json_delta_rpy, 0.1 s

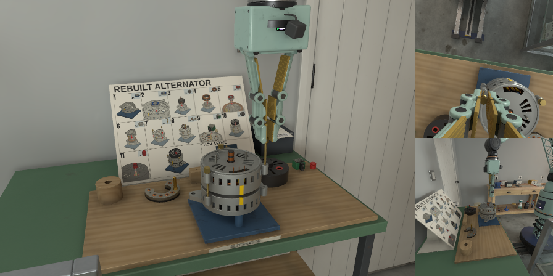R 847 208 234, -1 0 -100, -3 100 0, 11. Camera 245 492 470, 90 -23 -36, -26 -97 -2

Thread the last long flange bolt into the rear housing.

{"arm": {"position": {"x": 0.2, "y": 0.9, "z": -10.1}, "grip": 0.00}}
